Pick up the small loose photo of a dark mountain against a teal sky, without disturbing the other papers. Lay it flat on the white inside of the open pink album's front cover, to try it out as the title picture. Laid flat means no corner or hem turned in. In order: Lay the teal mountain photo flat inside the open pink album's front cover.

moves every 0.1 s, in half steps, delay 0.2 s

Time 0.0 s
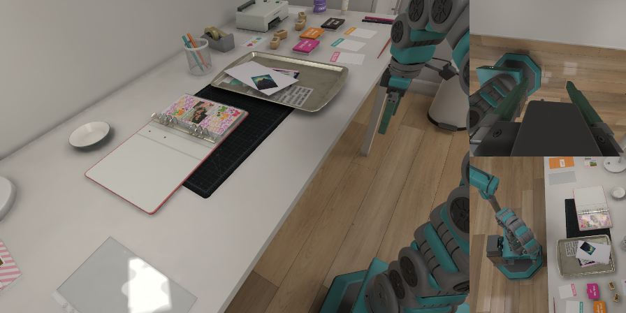C544 R590624400500600500559500581080e591554340

hold
R500496500
R500484500e500484500
R500470500e500468500
R500460500e500460500
R500450500e500458502
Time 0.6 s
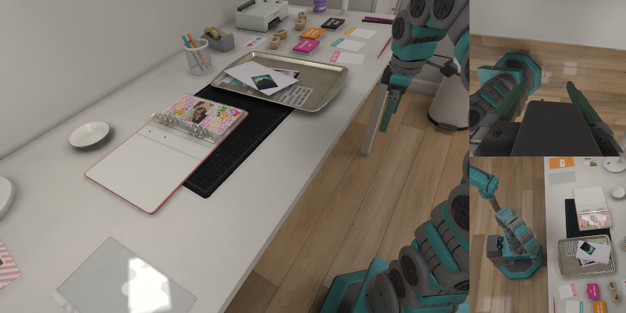C544 R590620400500600500559500581080e591550340

R500452502e500458502
R500456502e500458500
R500460500e500458500
R500460500e500458500
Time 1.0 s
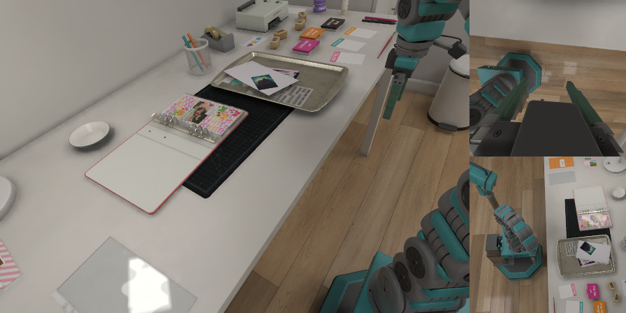C544 R590609400500600500559500581080e591541341

R500458500e500458500
R500458500e500458500
R500458500e500458500
R500462500e500460500
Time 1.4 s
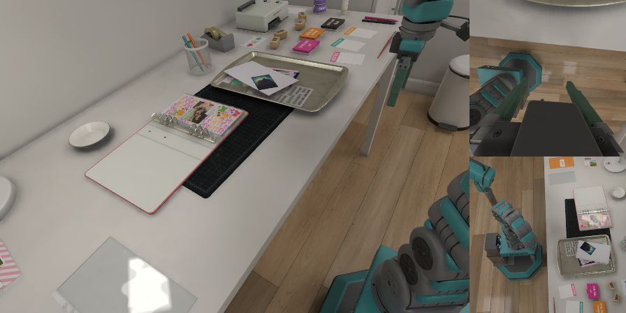C544 R590600400500600500559500581080e591531341

R500472500e500464500
Re500480500
R500498500
hold
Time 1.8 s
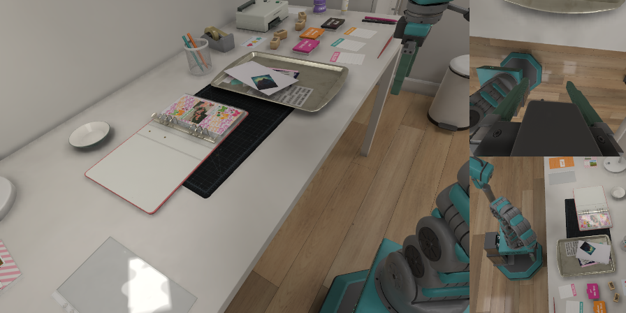C544 R590594400500600500559500581080e591524340

hold
hold
R487500506502504500487
R471500516502508502500
R449502529504514503500
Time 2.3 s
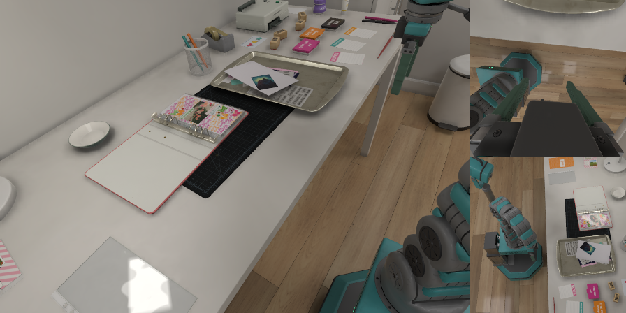C544 R589594400500600500559500581080e590524341

R432506539505518505500
R419506545507522505500
R412504550509524505500
R410504554509526505500
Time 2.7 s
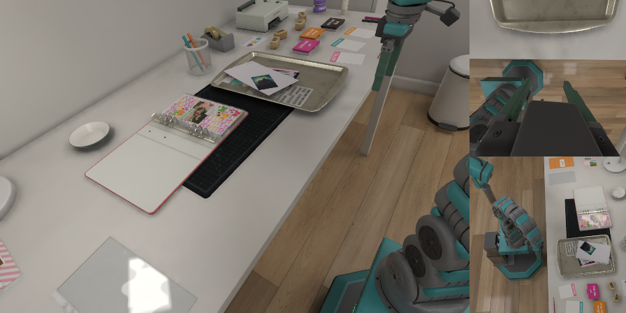C544 R577595407498600503568499573067e582525346

R407504556509526507500
R408504554511526508500
R410504552511526508500
R410506552509524507500
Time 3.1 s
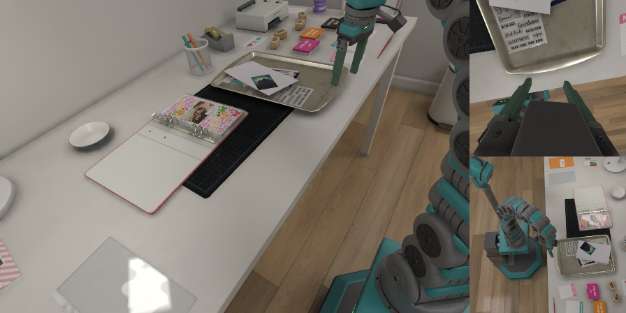C544 R557597419496599510581497558067e570528354

R410506554509524507500
R410506552509524507500
R410506552509524507500
R414508550509520507500
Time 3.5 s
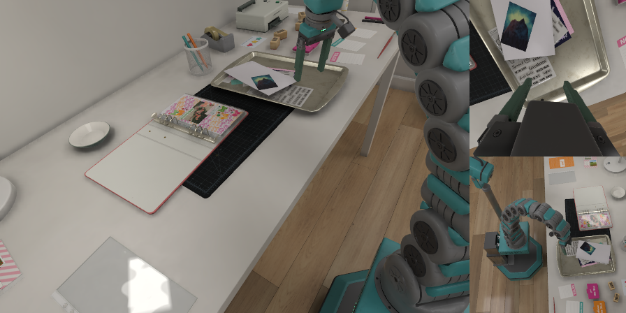C544 R537598431495598517591498542067e558533363

R419510547509516505500
R432512541507514505500
R445508531505510505500
R465506521504506503500
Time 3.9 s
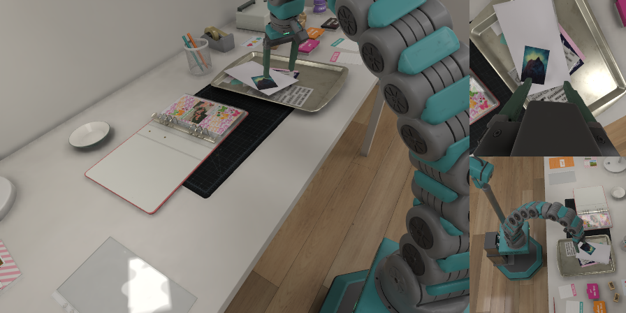C544 R518601441495597523596499528067e548540373

R480502513502504502500
R491498507502502502500
hold
hold
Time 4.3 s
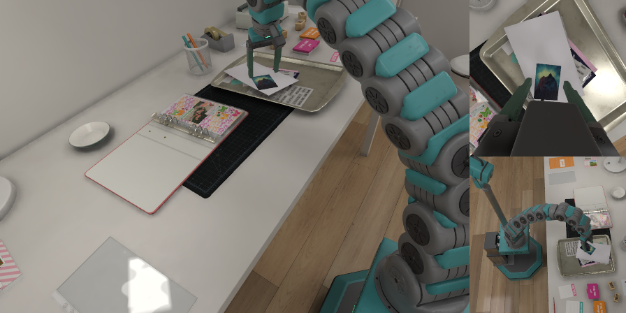C544 R510603446494597525597500523067e545543377

R500498498
hold
hold
hold
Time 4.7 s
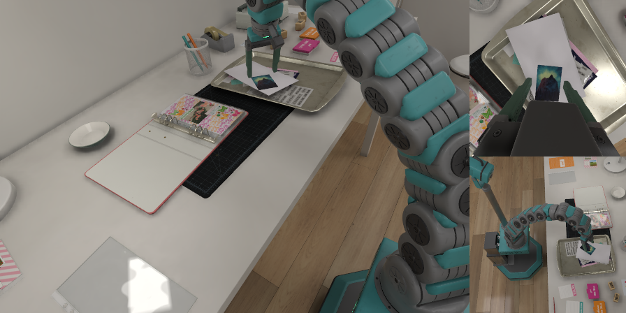C544 R510603446494597525597500523067e545543377

R504496499
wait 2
R500498500
hold
R502500498
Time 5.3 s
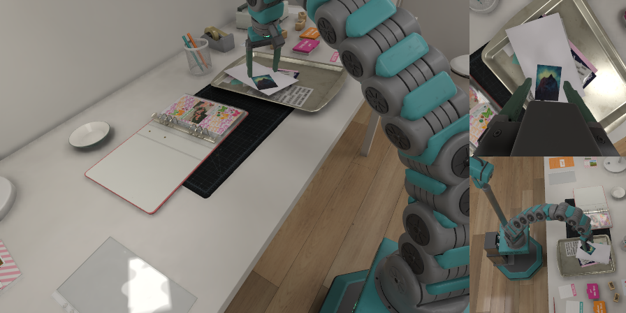C544 R511602445494597525597500523067e546543377

R502506498
R502508498
R502508498
R502508498
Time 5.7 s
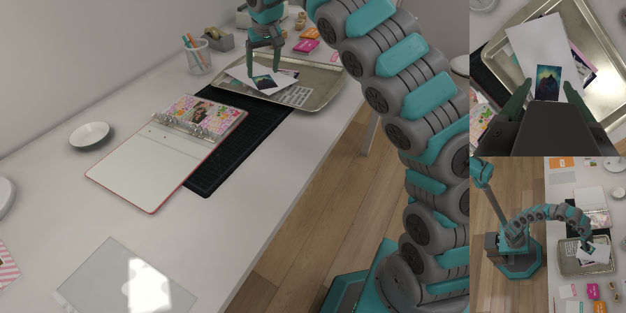C544 R511604445494597525597500523067e545543376

R505508497500502500500
R505508497
R503508496
R502510498
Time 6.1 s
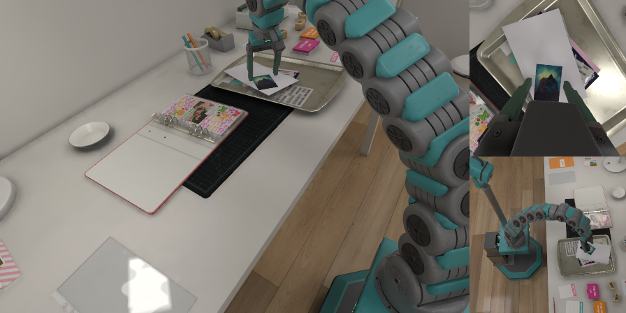C544 R511606445494597525597500522067e545543375

R502510498
R500508498
R500508500
R500508500
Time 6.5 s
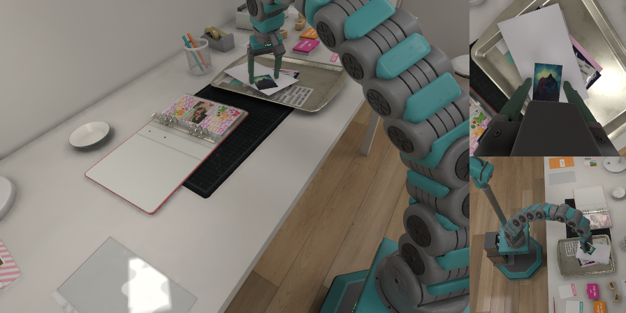C544 R511608445494597525597500522067e545543374

R500508500
R502498500
hold
hold
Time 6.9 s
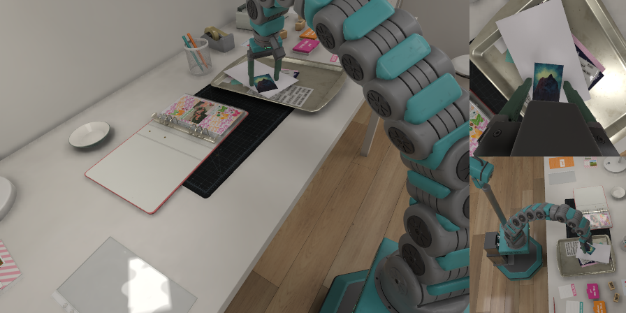C544 R511610445495597525597500522067e544543374

hold
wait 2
R500500498
R500500498502500500490
R500500500502500500490
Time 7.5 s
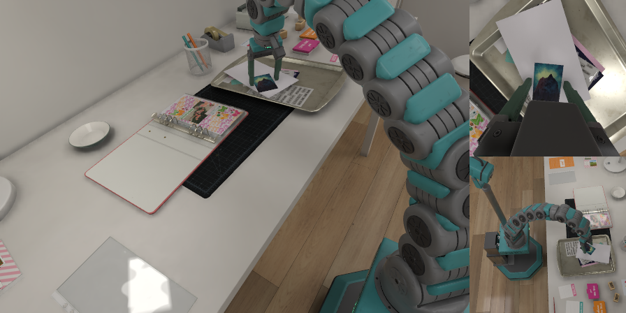C544 R511609445495597525597500522067e545543374

R500500500500500500490
hold
hold
R502500498500500502500
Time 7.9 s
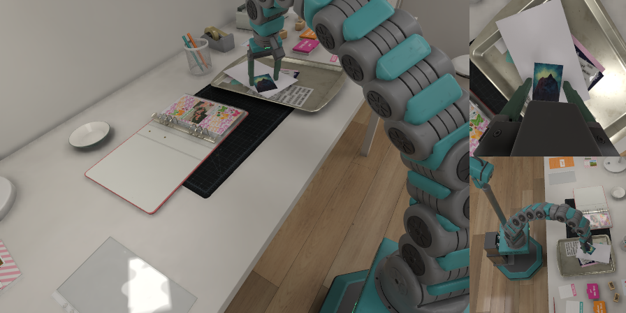C544 R511609445495597526597499522059e544543374

hold
R500496500
R500492500
R502484500500500500503
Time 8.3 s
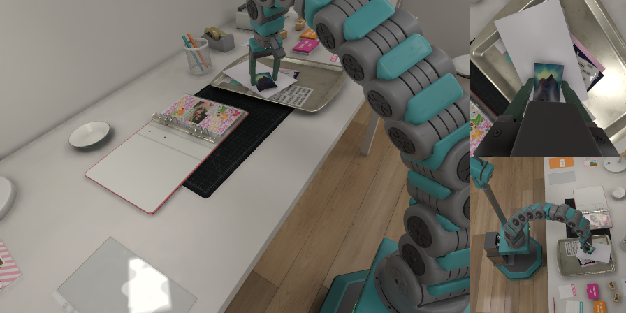C544 R511609445494597525597500522058e544543374

R502478498
R502476498
R502474498
R502478498
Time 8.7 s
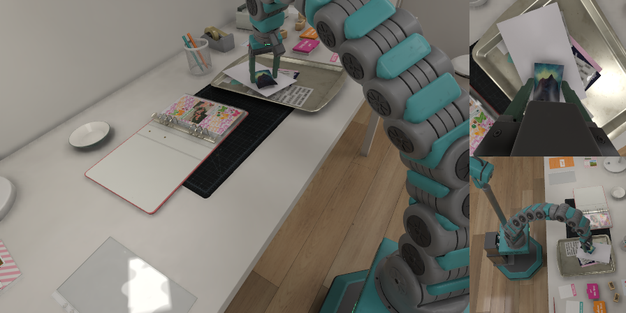C544 R511606445494597525597500522058e545542375

R500484500500500500497
hold
hold
hold
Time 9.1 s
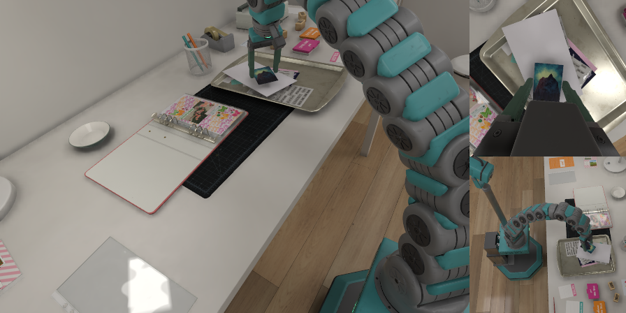C544 R511602445495597525597500522062e546542376

hold
hold
hold
R492492489500496500500
R479484477500492500500
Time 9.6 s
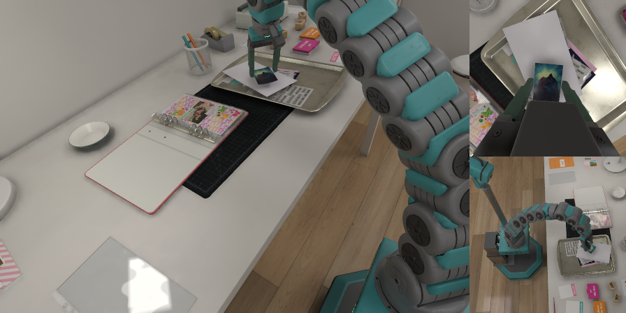C544 R511602445495597525597500522060e546542376

R461474460500488500500
R447470444500484500500
R437472432500480500500
R428478427500480502500
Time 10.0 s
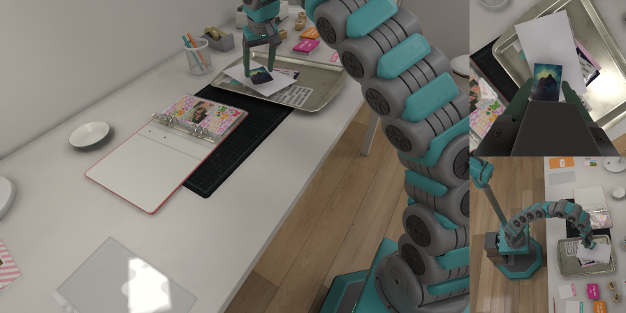C544 R504598438493597525596500529060e543540371

R426488425500480502500
R426494425498478500500
R424496423498478500500
R426498425500480500500
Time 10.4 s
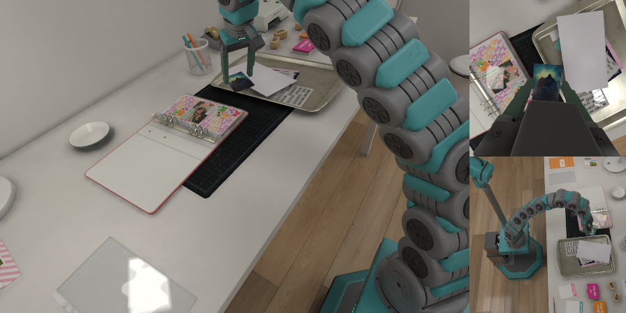C544 R488594422489596524590500544060e536539362

R426496423500480502500
R426498425498480502500
R428500425498480502500e465518489
R426500425500478502500e461518488
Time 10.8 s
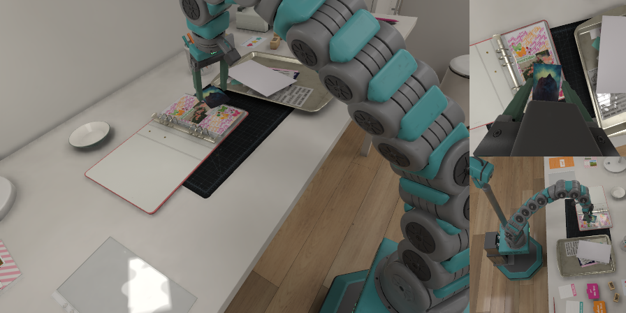C544 R471594405485596522582500558060e528541355

R426496425500478502500e456512484
R426500425498480500500e448512479
R428504425500480500500e447516474
R428512427500480502500e448518470
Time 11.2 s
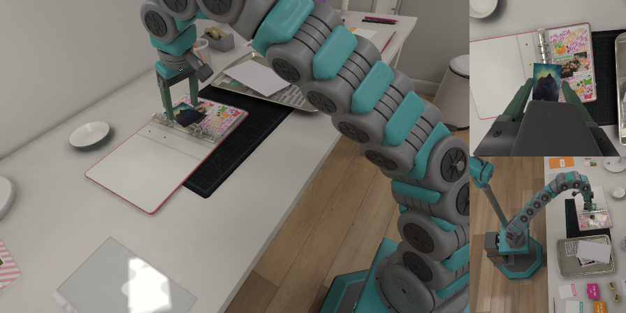C544 R454594388482597519571500570060e518544351

R433526434500482502500e452518467
R442540439500484500500
R456546453500488500500
R468546467500492502500
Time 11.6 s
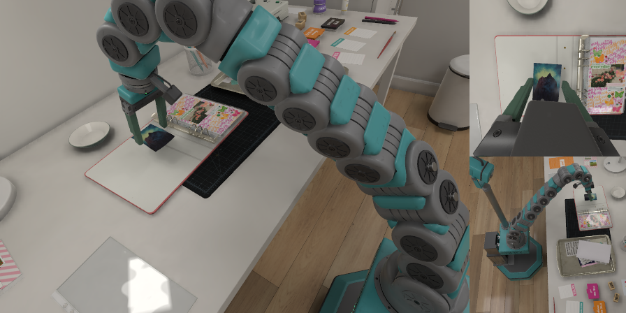C544 R438599372479597516560500580060e507549344

R481532479500494502500
R492518487
R497508493
hold
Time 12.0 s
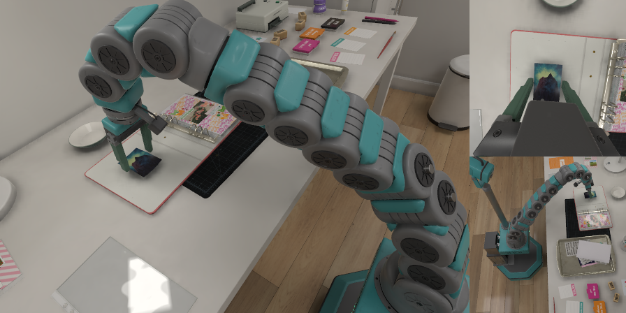C544 R432608365479597514555500583060e504551340

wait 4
R502498502
hold
hold
hold
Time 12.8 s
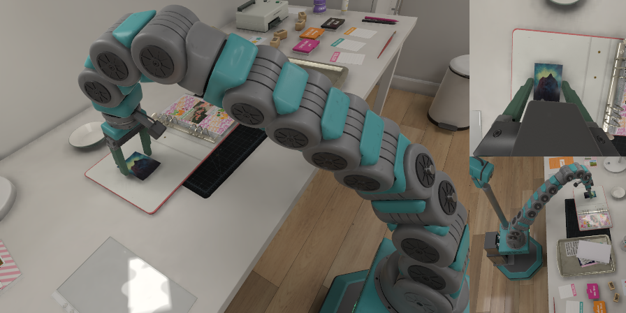C544 R431608365479597514556500583060e504551340

R502500500
R502504500
R502506500
R502506500
R502506500
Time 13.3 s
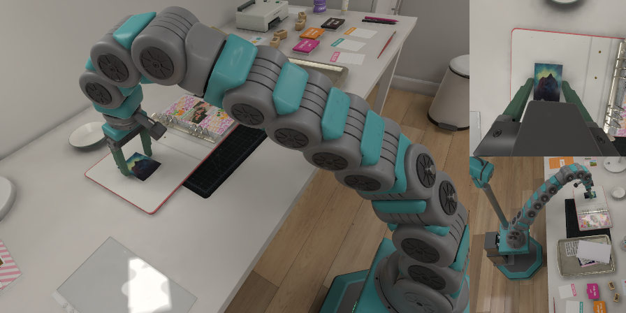C544 R431610365479597514556500583060e504551340

R504508501
R504510499500500500496
R502498500500500500508
hold
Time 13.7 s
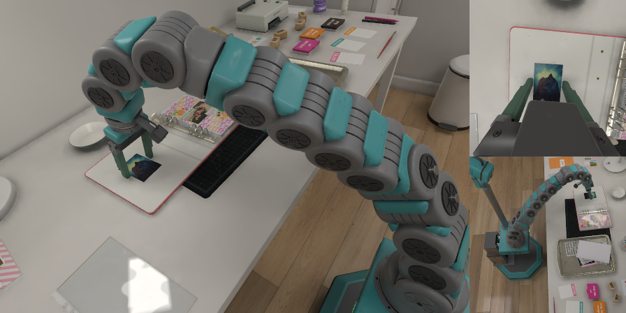C544 R431611365478596515555500583061e505551339

hold
hold
hold
hold
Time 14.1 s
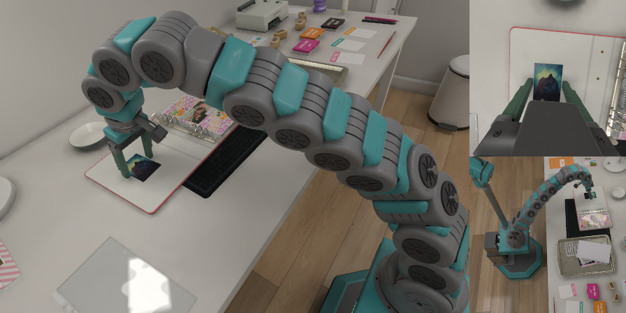C544 R431611365478597514555500583061e504551340

R504498501500500500510
R504498499500500500508
R502498500500500502510
R502492500
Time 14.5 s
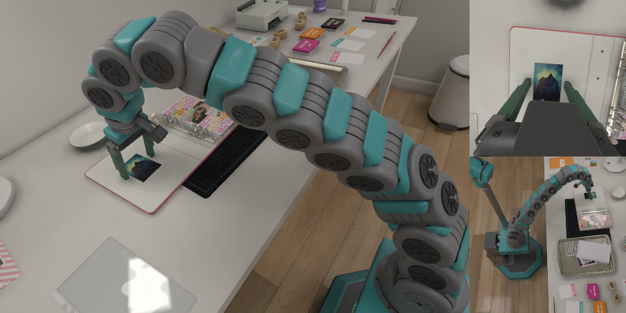C544 R431611365479597514555500583071e505551339

R502484500500500500500
R504472501
R506460499
R517450494
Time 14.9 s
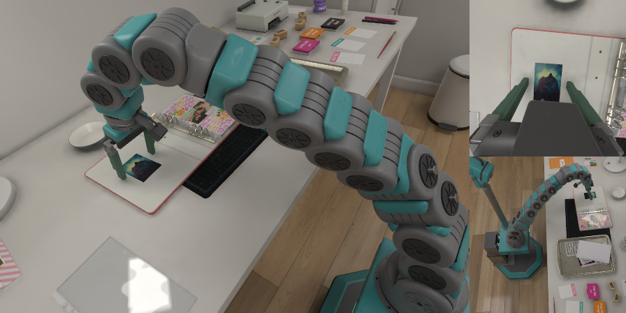C544 R432608365478597514555500583080e505551340

R534450491
R549452485
R563460481
R570472480
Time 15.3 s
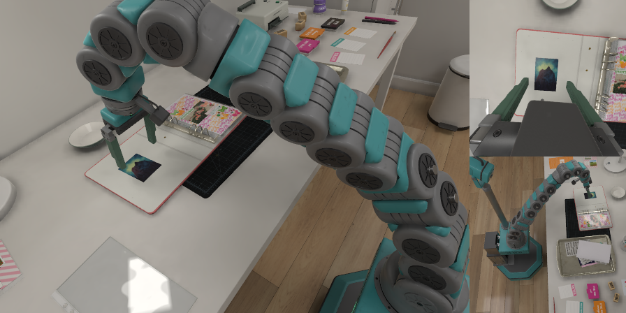C544 R438598363478596514555500583080e510545338

R565482481
R549492485
R534494491
R519498497
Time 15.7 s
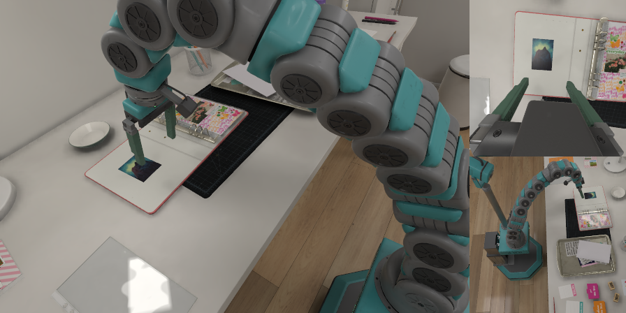C544 R451594359477596514555501583080e523536329

R508498499
hold
hold
hold
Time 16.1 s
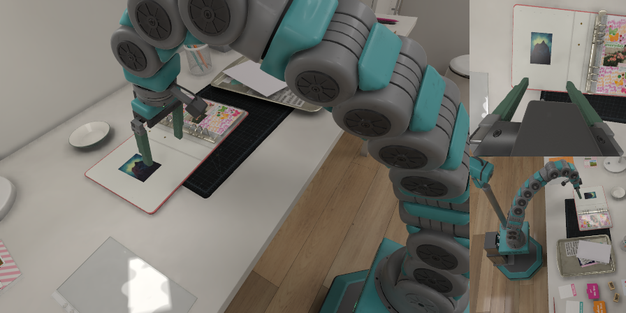C544 R453593358478596514555500583080e525535328

hold
hold
hold
hold
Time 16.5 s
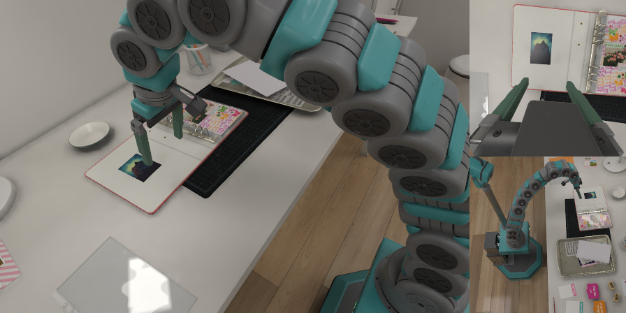C544 R453593358478597514555500583080e525535328

hold
hold
hold
hold
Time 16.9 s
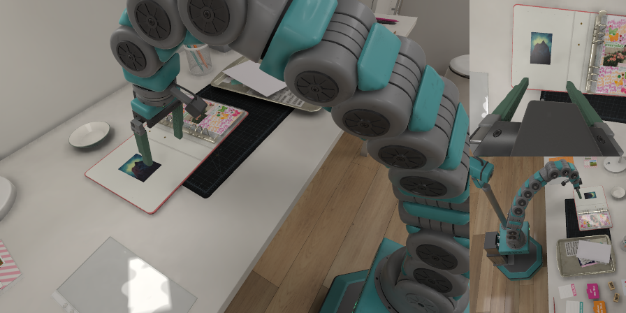C544 R453593358478597514555500583080e525535328

done
